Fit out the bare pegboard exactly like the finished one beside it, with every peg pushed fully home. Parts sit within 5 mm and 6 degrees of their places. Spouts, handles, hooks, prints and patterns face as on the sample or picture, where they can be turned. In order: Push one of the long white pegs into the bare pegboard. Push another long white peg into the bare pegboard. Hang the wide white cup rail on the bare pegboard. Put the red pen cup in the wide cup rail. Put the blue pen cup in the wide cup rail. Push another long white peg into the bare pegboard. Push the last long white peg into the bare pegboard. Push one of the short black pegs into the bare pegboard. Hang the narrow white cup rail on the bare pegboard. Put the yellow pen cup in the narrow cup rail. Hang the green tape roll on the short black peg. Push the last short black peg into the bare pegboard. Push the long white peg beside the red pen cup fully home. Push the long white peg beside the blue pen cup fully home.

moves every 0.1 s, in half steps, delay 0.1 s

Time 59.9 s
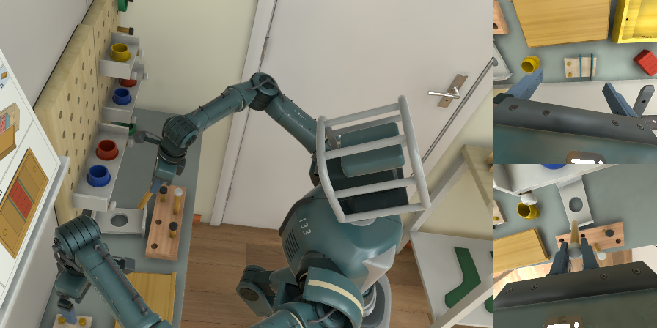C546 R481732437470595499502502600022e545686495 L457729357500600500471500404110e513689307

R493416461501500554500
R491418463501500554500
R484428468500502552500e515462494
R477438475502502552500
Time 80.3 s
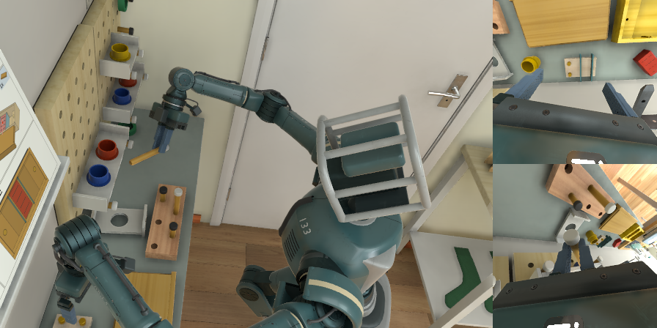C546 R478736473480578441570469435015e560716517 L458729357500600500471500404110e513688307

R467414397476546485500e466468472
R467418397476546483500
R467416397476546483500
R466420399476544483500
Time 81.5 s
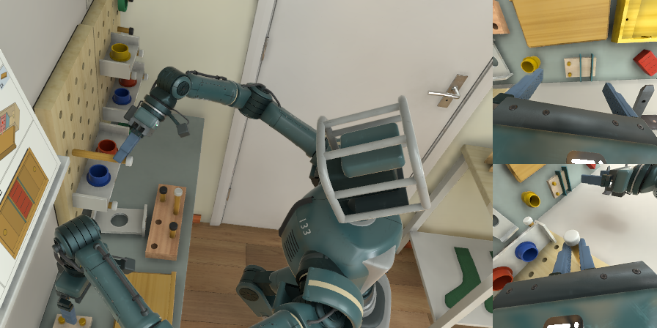C546 R461694421452562439498429430015e542695494 L457729357500600500471500404110e513689307

hold
R496500500500496496500
R492500501499492494500
R490500499
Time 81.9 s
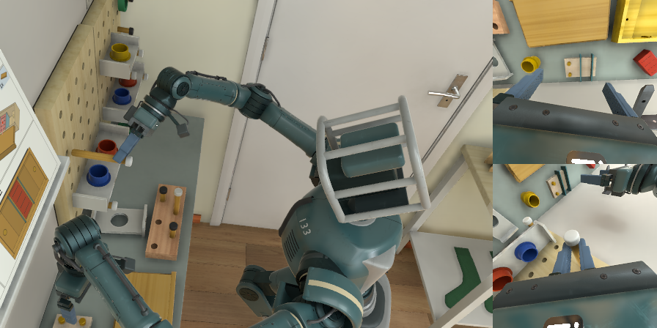C546 R461694421453563438498429430015e542695493 L458729357500600500471500404110e513689307

R492500499
R490500501
R488500501
R484500502
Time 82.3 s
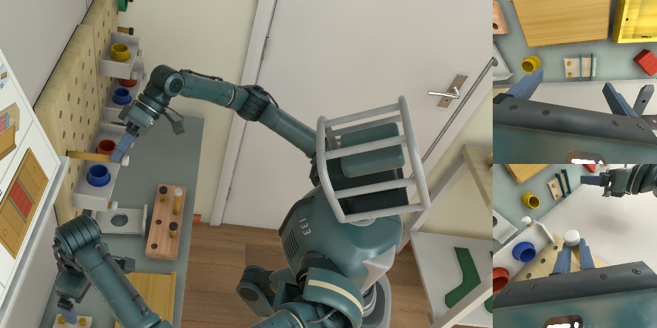C546 R459694422456563437498429430015e540694490 L458729357500600500471500404110e513689307

R484498500
hold
R490500501
hold
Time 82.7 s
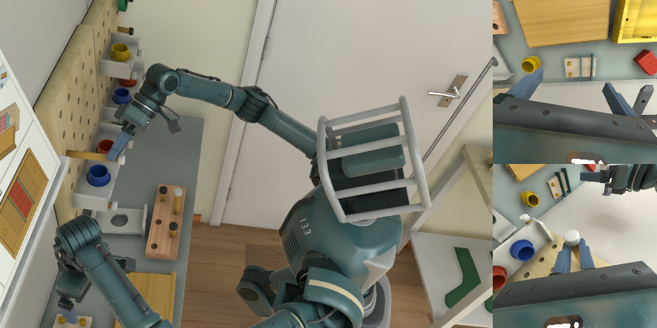C546 R457694421456564437498429430015e540694488 L458729357500600500471500404110e513689307

R492502501
R490502499
R484502500
R476504499
R470504500
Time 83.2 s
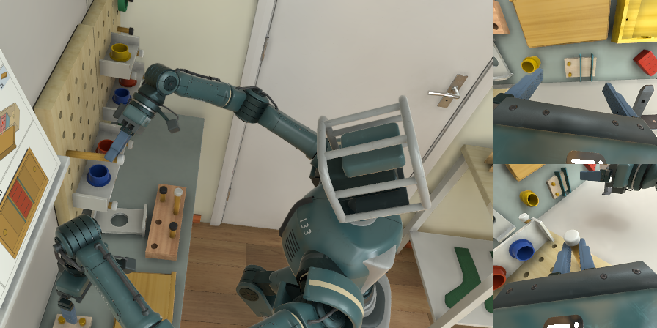C546 R456694421456564437498429430015e539694488 L458729357500600500471500404110e513689307

R468502500
R470502502
R472502501
R478502501
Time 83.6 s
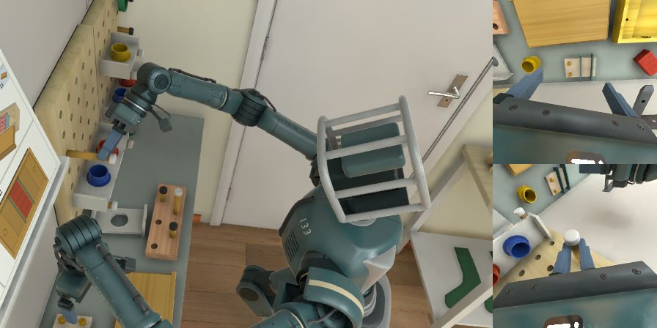C546 R452694421456564437498429430015e537693483 L458729357500600500471500404110e513689307

hold
hold
hold
R488502501500502502526
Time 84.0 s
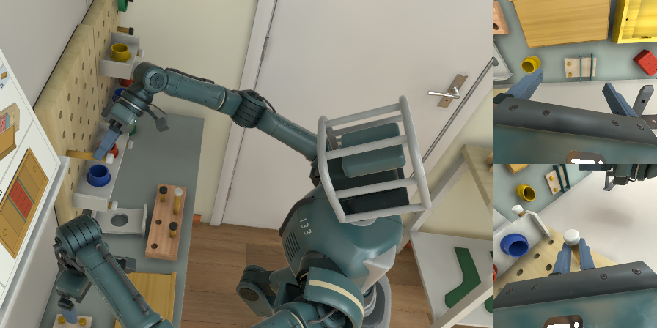C546 R450694421457564436498429430015e537692481 L458729357499600500471500404110e513689307

hold
hold
hold
hold
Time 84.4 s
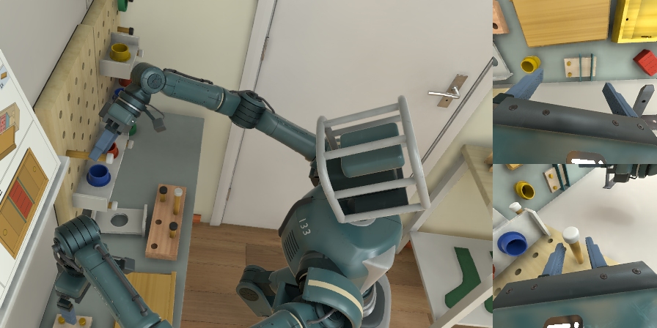C546 R449694421456564437498429430041e537692480 L458729357500600500471500404110e513689307

hold
R505492507
R514480518
R524468531500498500500
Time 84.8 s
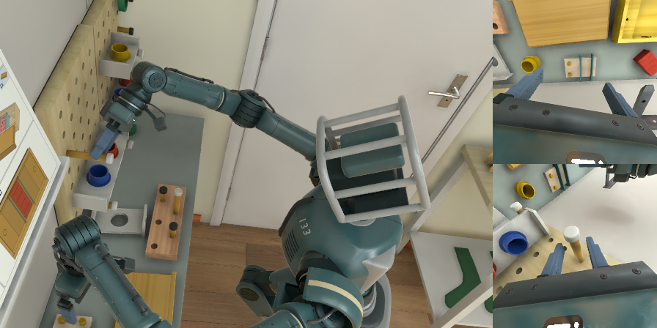C546 R450694423456564437498429430041e537692481 L457729357500600500471500404110e513689307

R533466540502492502500
R539482538508482503500
R542510527515472506500
R542534517521462508500e507510521
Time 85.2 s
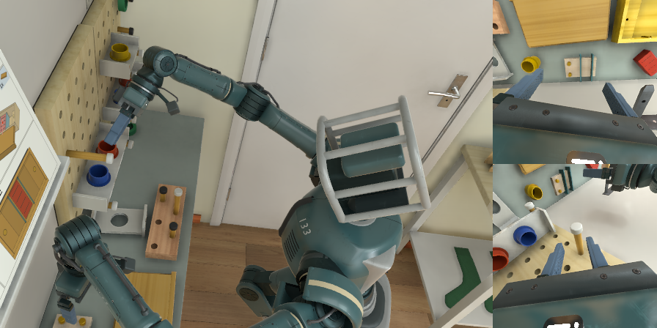C546 R457689430460565436505432427041e540691487 L458729357500600500471500404110e513689307

R542550513523454509500e504512518
R542556513526450511500
R544562515526450511500
R544562517526450511500
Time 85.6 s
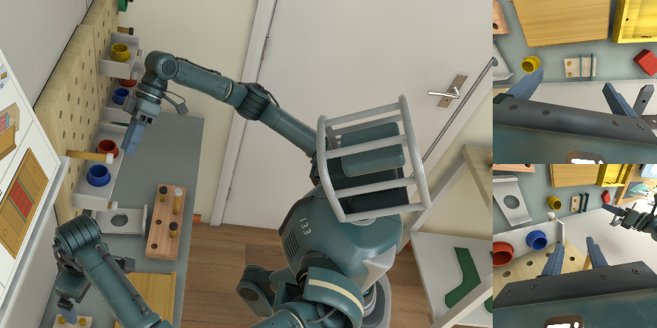C546 R467701433477575438539449424041e541695492 L457729357500600500471500404110e513688307

R543562519525450509500
R543562519525450509500
R543562521527448511500
R543562521527448511500
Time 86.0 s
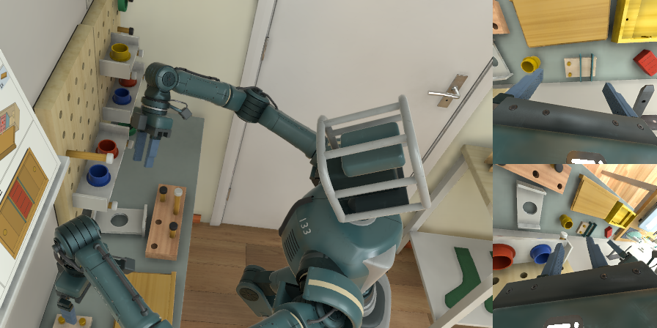C546 R475712437491584446565464433041e541699494 L457729356500600500471500404110e513688307

R541562521526450511500
R541562523525450509500e510512519
R541558525525450509500
R541558523527450511500
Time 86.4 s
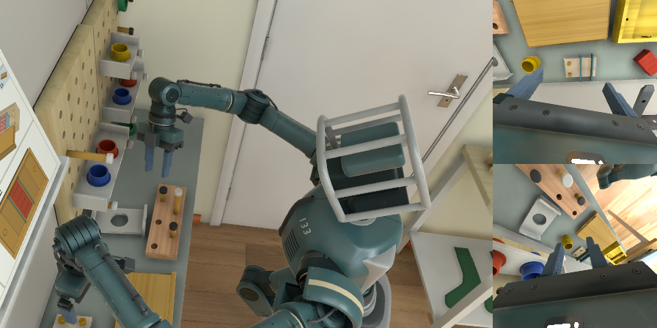C546 R483725441501592461588481456041e543703497 L457729357500600500471500404110e513688307

R541558521526450511500
R541558523526450511500
R541556523526450511500
R541552521525452509500
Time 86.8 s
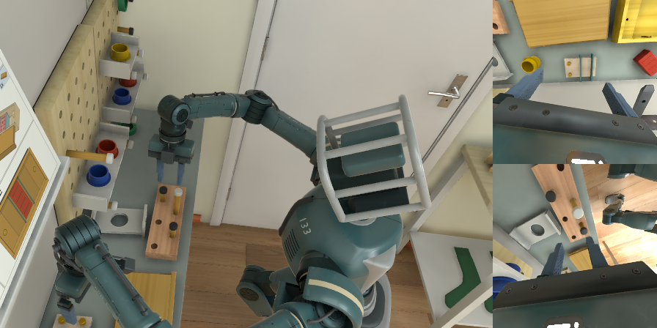C546 R493739447503598483600495493041e546707503 L458729357500600500471500404110e513688307

R539548521525454509500
R532540518521462508500
R524530513515472506500
R513516507508484503500
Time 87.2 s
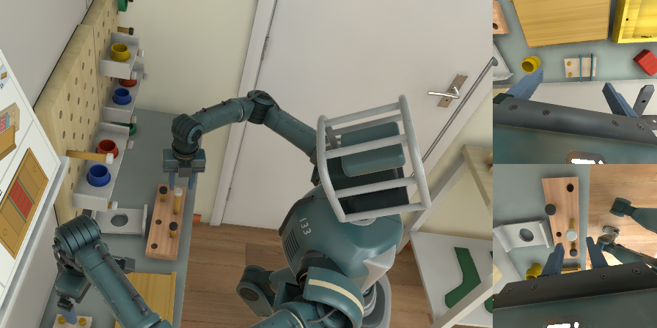C546 R499746450501600497598500518041e548709505 L458729357500600500471500404110e513688307

hold
R502500500
R500500500500500500500
R500500500
R494504501
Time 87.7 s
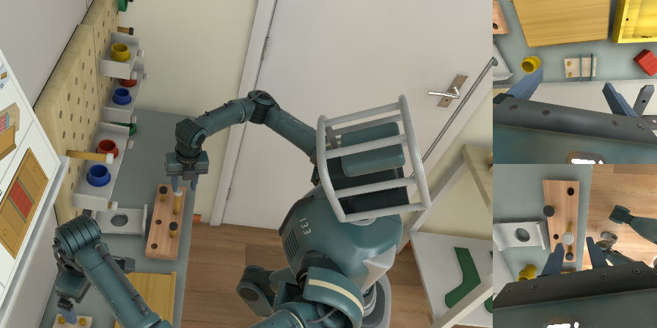C546 R500748451500600500597500523041e549709506 L458729357500600500471500404110e513688307

R484510502
R480522502e493500495
R486536502
R494542503
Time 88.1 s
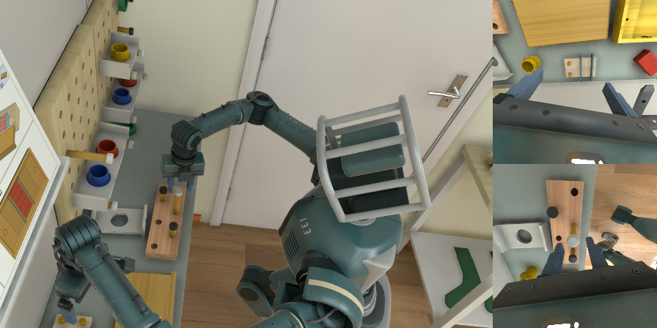C546 R497751451500600500597500523041e548710505 L457729357500600500471500404110e513688307

R498538502
R500526500
hold
hold
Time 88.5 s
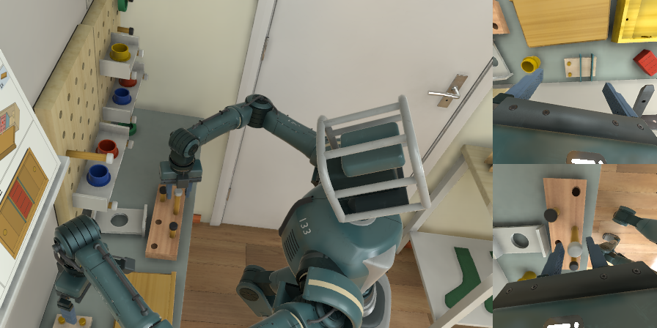C546 R497758451500600500597500523041e548713506 L457729357500600500471500404110e513688307

hold
R500500500500500500460
hold
hold
hold
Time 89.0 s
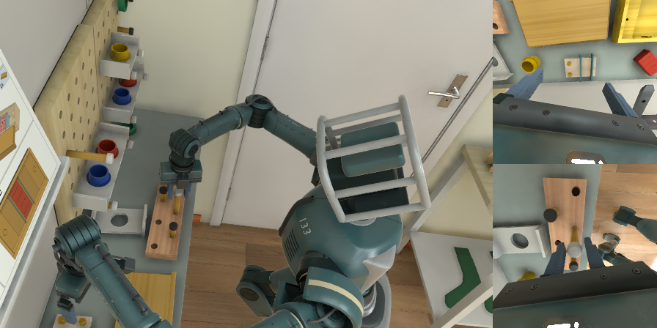C546 R497758451500600500597500523026e548713506 L457729357500600500471500404110e513688307

hold
hold
R500490500
R500468500
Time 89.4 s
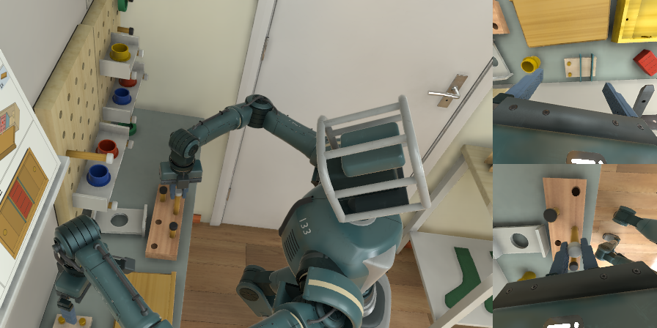C546 R497757451500600500597500523022e548713506 L457729357500600500471500404110e513688307

R498444500500498502500
R496426500502498502500e498458496
R490420503507494509500e497434492
R480418504516486518500e501428492
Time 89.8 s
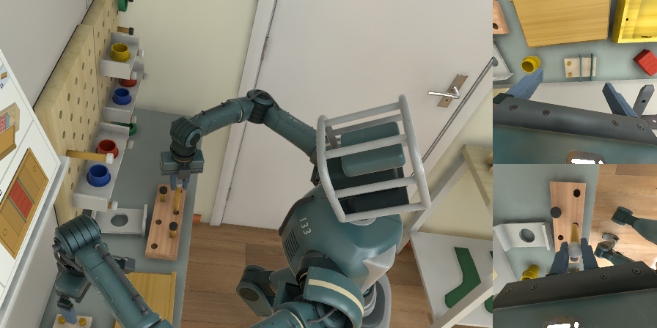C546 R497746451498600501597501524022e548708505 L457729357500600500471500404110e513688307

R470426506523478527500e501438488
R464430504526472533500
R462438505529470537500
R462442505531470539500
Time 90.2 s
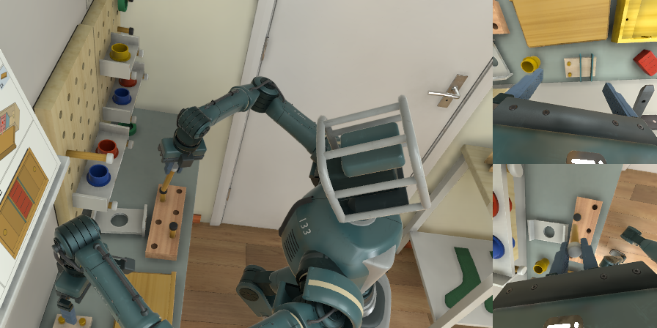C546 R489729453473595517588517544022e548693502 L458729357500600500471500404110e513689307

R464448502531472539500
R466452502531472539500
R466454502531470539500
R468458502529470537500
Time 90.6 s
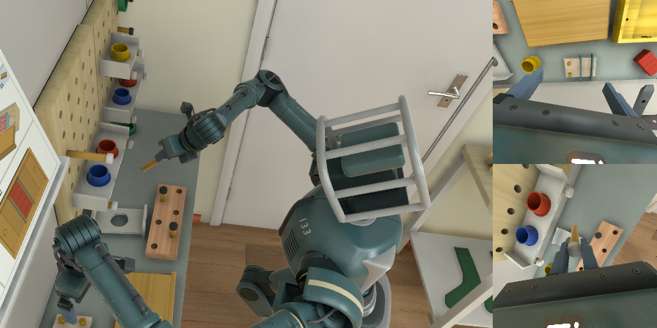C546 R483719453447580528573526564022e549688502 L457729357500600500471500404110e513689307

R470460500529470537500
R472462499531470539500
R471460497531470539500
R471460497529470539500
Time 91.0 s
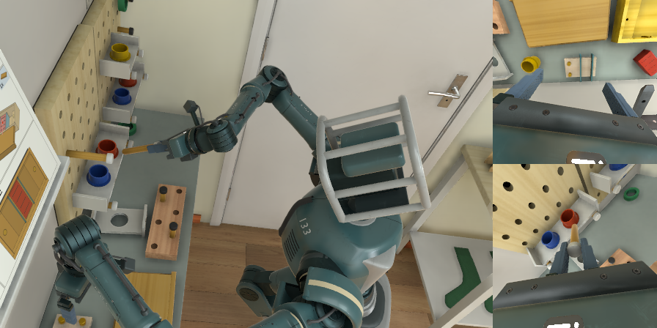C546 R476710453419552528546526585022e553686505 L458729357500600500471500404110e513689307

R471460495529470537500
R471460495529472537500
R469458494531470539500
R469458494529470539500
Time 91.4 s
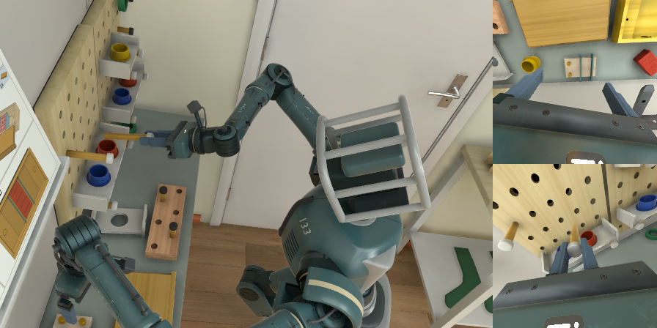C546 R470701452404523517521515597022e557687510 L458729357500600500471500404110e513689307

R471462493526474535500
R475468495521478528500
R483478496514486518500
R492488497507492509500
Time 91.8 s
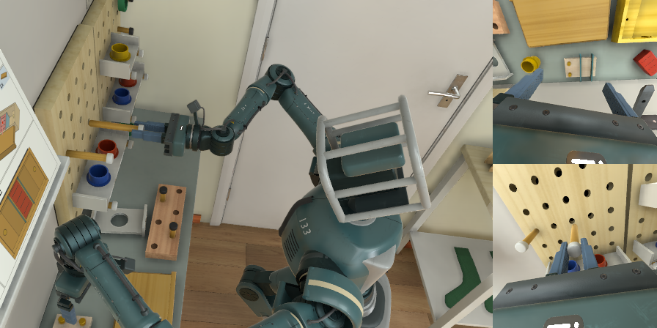C546 R465695451400503504504502600022e559689513 L457729357500600500471500404110e513689307

hold
R498498500500500502500
hold
hold
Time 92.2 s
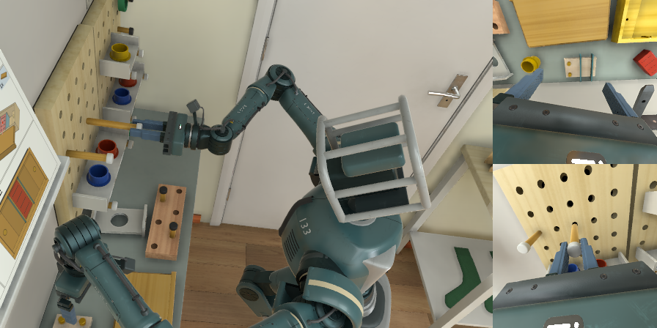C546 R464694451400499502502500600022e559690513 L458729357500600500471500404110e513689307

hold
R492500501
R484500502
R480500500
R480500500
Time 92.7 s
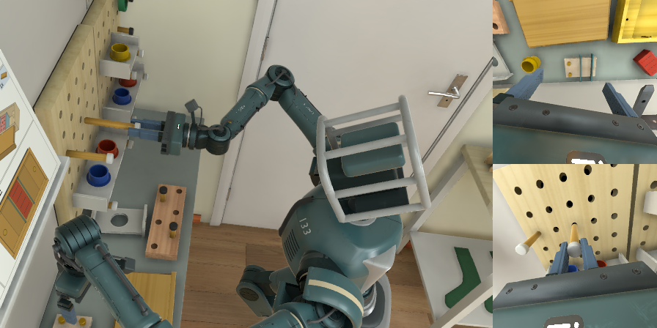C546 R462694451400500502502501600022e558690512 L457729357500600500471500404110e513689307

R480500500
R482502502
R488502503
hold
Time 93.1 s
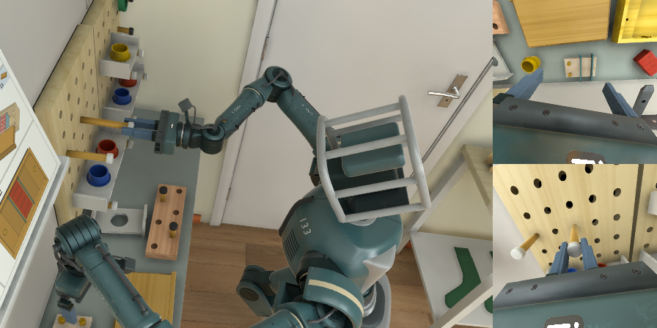C546 R459694451400499502502501600022e557691511 L458729357500600500471500404110e513689307

hold
hold
R482502502
R468502502
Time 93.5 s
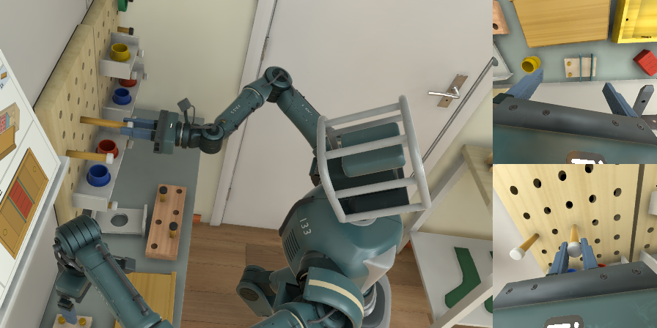C546 R459694451400499502502500600022e557691511 L458729357500600500471500404110e513689307

R466502500
R470502502
R476502503
R482502502
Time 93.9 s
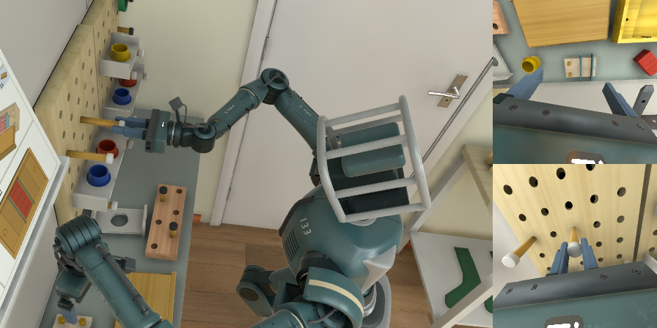C546 R453694451400499502502501600022e554691509 L458729357500600500471500404110e513689307

R486502502
hold
hold
hold
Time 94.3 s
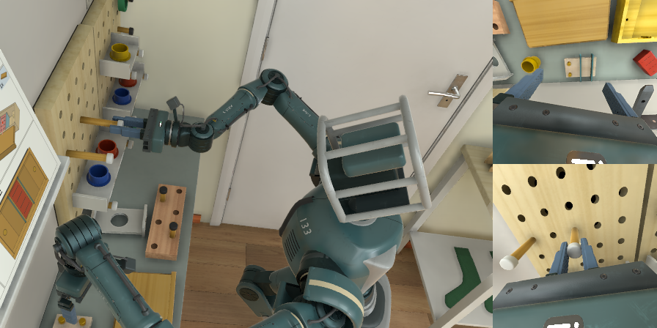C546 R452694451400499502502501600022e554691509 L458729357500600500471500404110e513689307

R490504503500500500519
hold
hold
R502498500
R506498501
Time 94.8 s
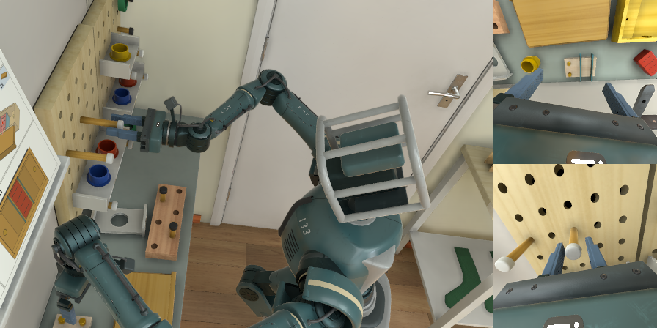C546 R451694451400499502502501600041e554692509 L457729356500600500471500404110e513689307

R522500501
R542504499500500498500
R558514497501502490500
R564528494502502480500
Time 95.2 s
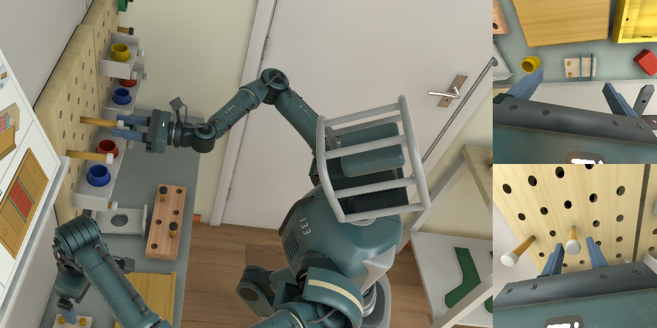C546 R457695451400500502502501600041e557691511 L458729357500600500471500404110e513689307

R555548487500500466500
R540564483498500452500
R534578478499500444500
R535582474499500444500e492472481
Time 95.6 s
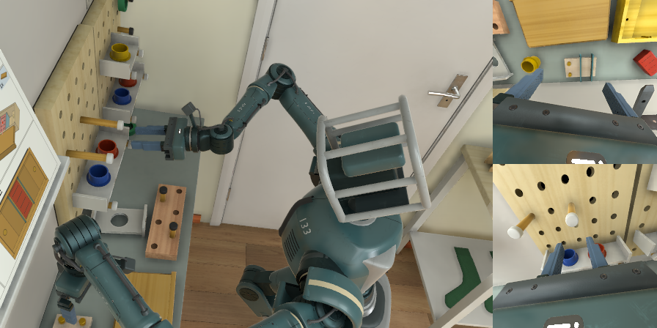C546 R467705449404527502503500600041e559686511 L458729357500600500471500404110e513689307

R539588473499500442500
R543592473499500442500
R545596472499500442500
R547596470497500442500
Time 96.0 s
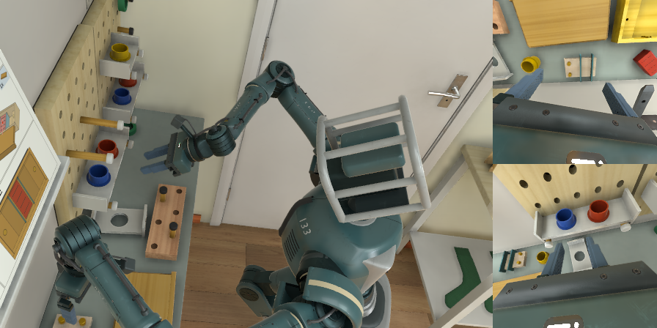C546 R476724443423563502502500600041e555684506 L458729357500600500471500404110e513689307

R547592470497500442500
R549590470499500442500
R547586472499500442500
R547582472499500442500
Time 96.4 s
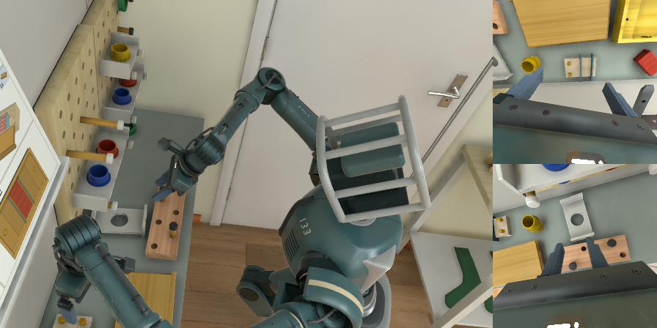C546 R485743437455589501502500600041e547689500 L458729357500600500471500404110e513689307

R547574472497500446500e467530464
R545564474498500450500
R532544482499500462500
R521530487499500474500
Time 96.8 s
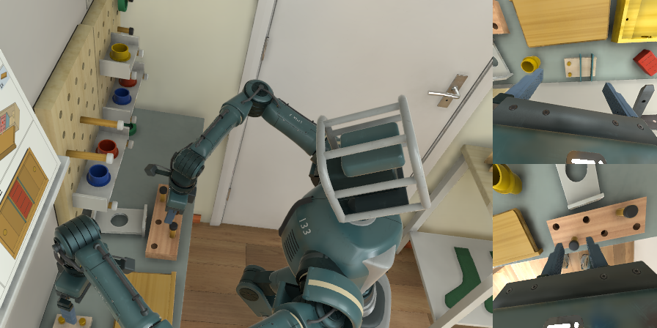C546 R495758431491600500502500600041e541696493 L458729357500600500471500404110e513689307

R509514495501500488500
hold
R500500500500500500500
hold
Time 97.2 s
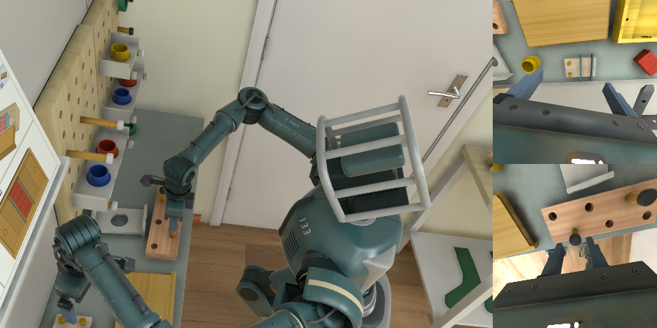C546 R496761430500600500502500600041e540697491 L458729357500600500471500404110e513689307

R500502500
R500520502
R502540502
R502550502500502500500
R500544500
